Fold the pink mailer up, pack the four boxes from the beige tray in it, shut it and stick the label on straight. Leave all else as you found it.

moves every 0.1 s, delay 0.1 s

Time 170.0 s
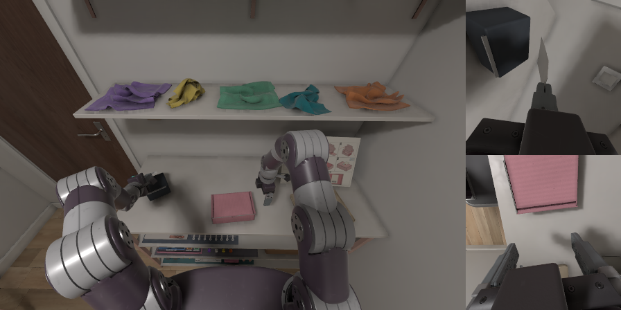C544 R538680363500600500484500599092e543567321 L396668384494546589474414543000e420582304

L501496495 B468493528
B471494526
B483497516
hold
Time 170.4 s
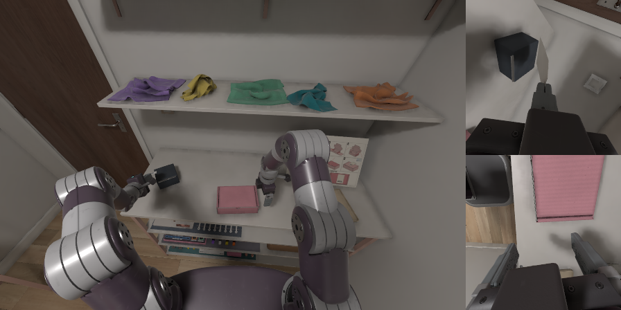C544 R538678366500600501484499599092e542567326 L396666386494545589474413542000e420582308

hold
hold
hold
hold
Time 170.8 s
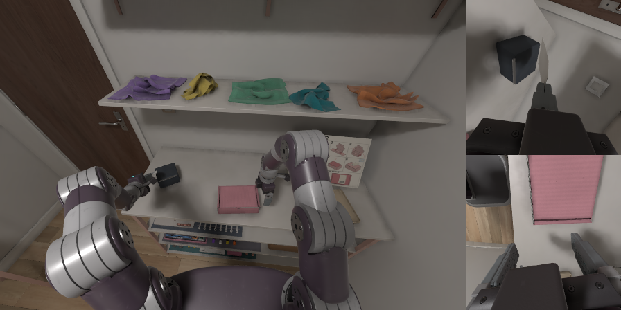C544 R538680363500600499484501599092e543567320 L396669383494546588474414544000e420582302

hold
hold
hold
hold
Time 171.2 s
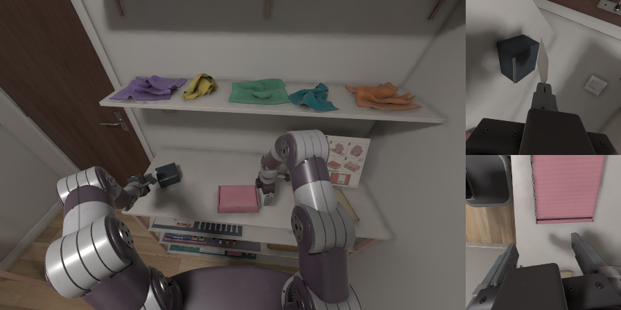C544 R538680364500600500484500599092e543567322 L396668384494546589474414543000e420582304

R500500501500500500484 L510499497500502500500
R499500503500501500500 L522500494499504500500
R499500505 L533502493498506500500
R499500506501501500500 L542502494499509500500
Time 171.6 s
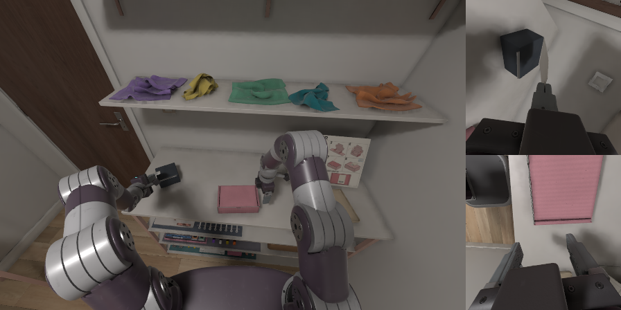C544 R538680365500600500485500599076e543568323 L402669383498547588476414545000e422581304

R499501507500502500500 L553504492499511500500
R498501508500502500500 L560504490499512500500
R497501509501502500500 L564504489499513500500
R497502510501502501500 L565505489499514500500
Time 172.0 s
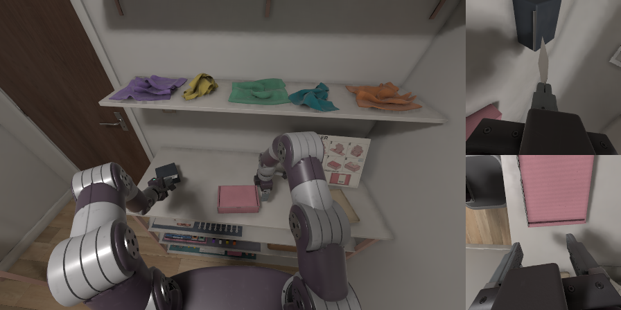C544 R536681369501600500488500599076e541570324 L429671379513549586485415551000e432578305

R497502511500502501500 L564505489500514499500
R497502512500503500500 L564505490502514499500
R496502512500503500500e498506503 L565505490502514499500e526507504
R496502511501503500500 L564505489502513499500e528507504
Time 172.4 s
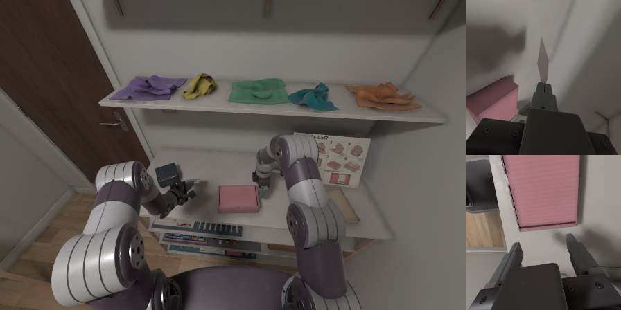C544 R535682375500600499492501600076e541574327 L457673375531548582495415552000e443579307

R497502510 L563504488502510499500e532506504
R497501509500502500500e500506503 L563504489502506499500e537507501
R498501508 L562504489501503499500
R498501507500501500500 L561504489
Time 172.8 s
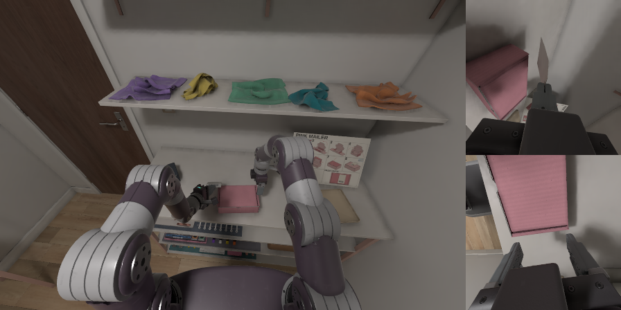C544 R533683379500600499495501600076e540578329 L484676371538546580499413550000e460582307

R498501506501502500500 L559504489
R498500506 L555503490
R498500504500501500500 L544502491
R498500504 L533501493
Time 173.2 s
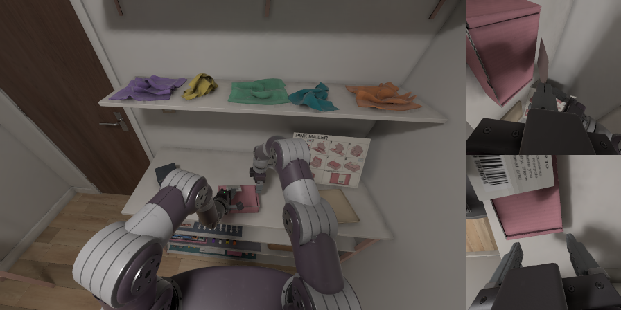C544 R532684382500600500497500600076e539580330 L505677367538546580499413550000e473584305

R498500504 L524502495
R498500503501501500500 L517501497
R499500501 L509499498
hold
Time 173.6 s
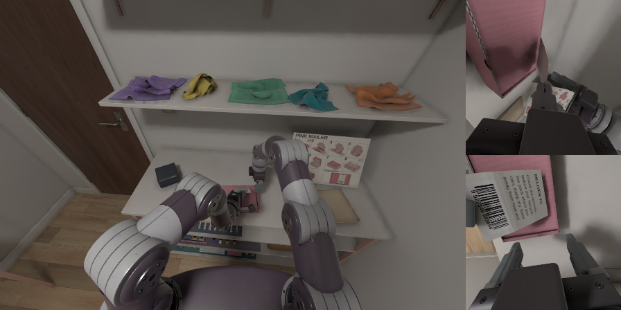C544 R532684384500600500498500600076e539582331 L514678366539546580499413550000e482585302

hold
hold
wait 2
L498500500
hold
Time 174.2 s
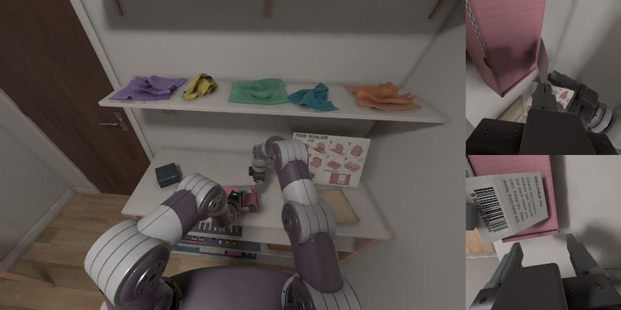C544 R532684384500600500498500600076e539582331 L515678366539546580499413550000e482585303

hold
hold
L497501502
L495503506
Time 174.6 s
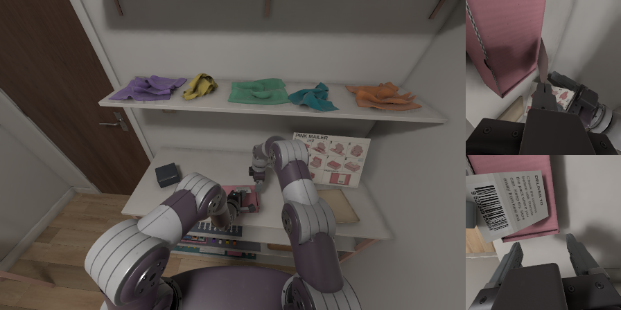C544 R532684384500600500498500600076e539582331 L514679366539546580499413550000e482585303

L496505505
L498506502
L499506500
L500506499
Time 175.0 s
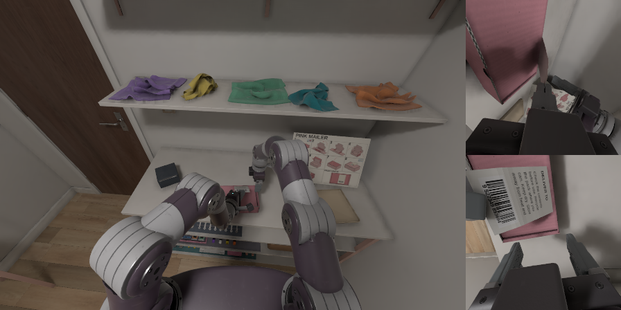C544 R532684384500600500498500600076e539582331 L513682368539546580499413550000e481589305

L500507496
L500507493
L499509491
L500511491
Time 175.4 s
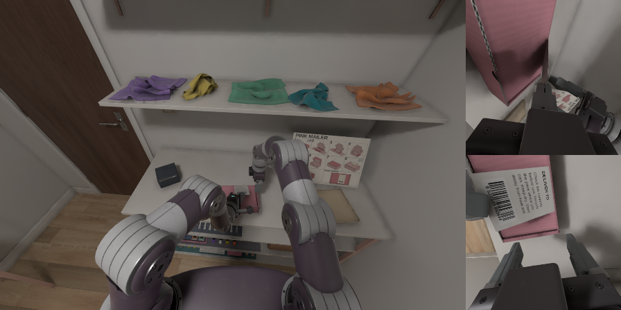C544 R532684384500600500498500600076e539582331 L513685367539546580499413550000e482591305

L500511492
L500512493
L500512495
L499512495
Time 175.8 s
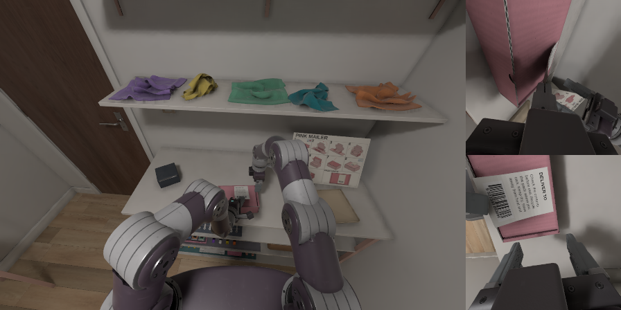C544 R532684384500600500498500600076e539582331 L513690364539546580499413550000e483595306

L499506497
L500501498
hold
hold
R492499505501500500460
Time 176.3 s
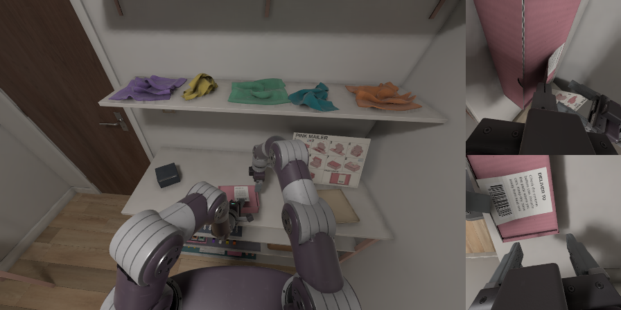C544 R532684384500600500498500600076e539582331 L513693363539546580499413550000e484598306

R484501510504500500460
R477504510507500500460 L500499500
R474508507510500500460
R473513505512500500500 L500499499
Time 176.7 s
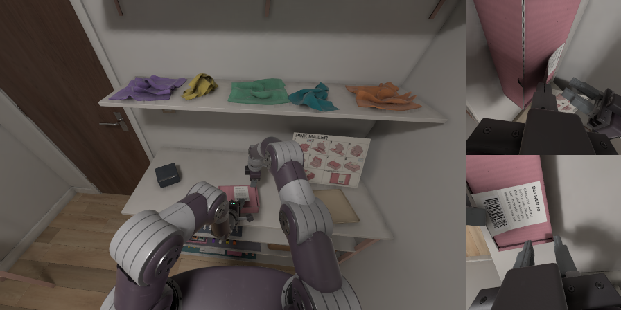C544 R524686388500600508498492600017e533584331 L513693363539546580499413550000e484598306

R473517505512500501500
R478517504509500501500
R485516503506500500500
R492513501
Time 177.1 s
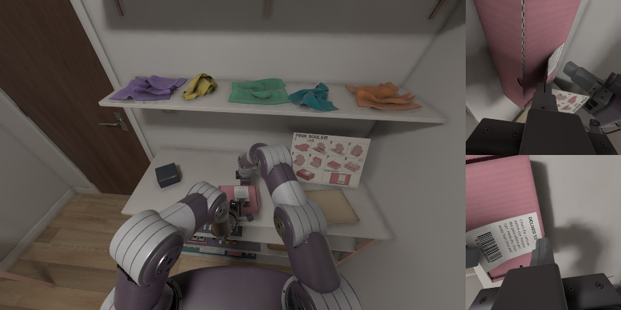C544 R514693390500598522499478598000e527588331 L513693363539546580499413550000e484598306

R497511499
R499507499
R500504499
hold
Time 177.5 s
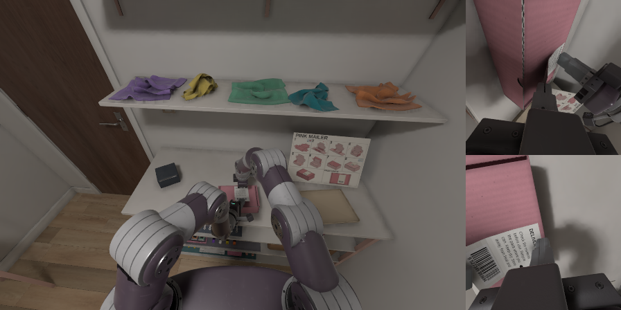C544 R512697390500597523499477597000e527590332 L513693363539546580499413550000e484598306

R500503499 L500500499
hold
hold
L500499499500500500516
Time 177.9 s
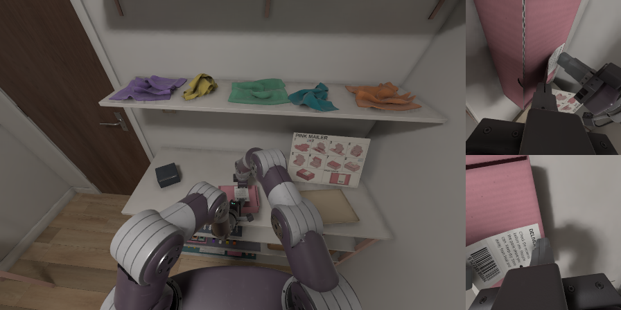C544 R512697391500597523498477597000e527591332 L513693364539546580499413550000e484599307

hold
hold
hold
hold
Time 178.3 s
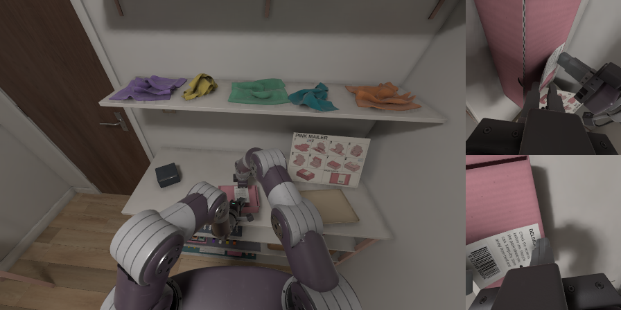C544 R512697391500597523498477597000e526591332 L513693363539546580499413550016e484599307

hold
L500498498
L500495492
L500492483
L501497473
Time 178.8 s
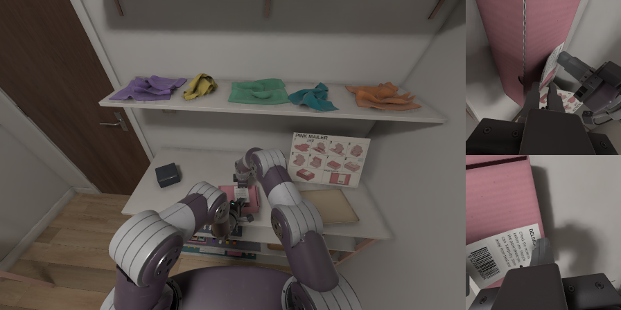C544 R512697391500597523498477597000e526591332 L513692362539546580499413550016e485598306

L501506469
L500519479
L500528494
L500526503
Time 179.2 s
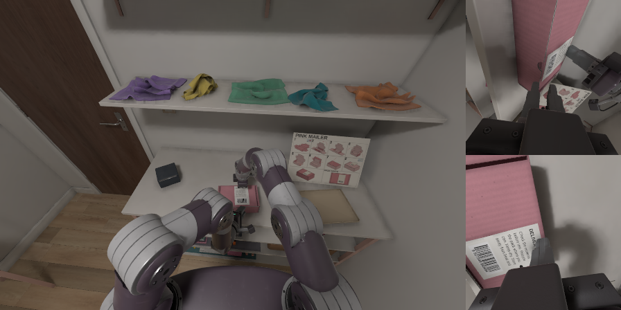C544 R512697391500597524499476597000e526591332 L513697352539546580499413550016e489603302

L499517507
R500502499 L499509508
L499504508
L499501505
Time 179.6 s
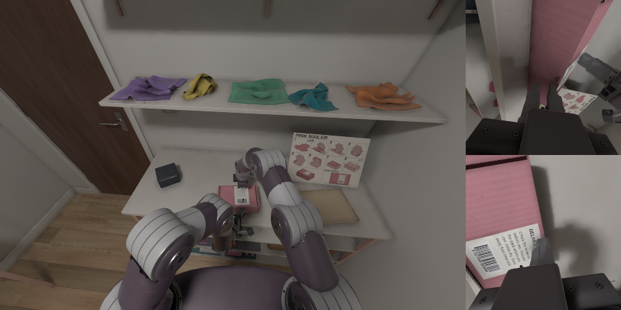C544 R512697391500597523499477597000e526591332 L513704354539545580499413550016e488609304

R501503498500500500500
hold
hold
R501502495
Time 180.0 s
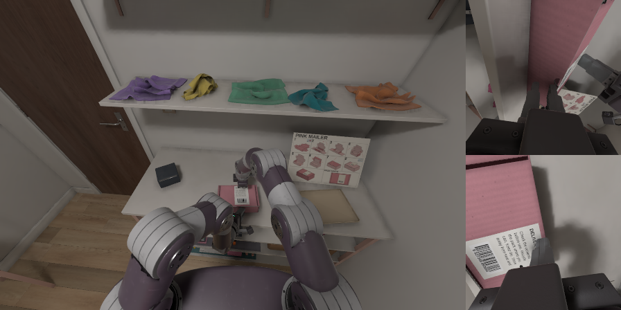C544 R512697391500597524499476597000e527591332 L513704355539545580499413550016e488609305

R501502490
R501503484 L500500501
R501504478
R501505475
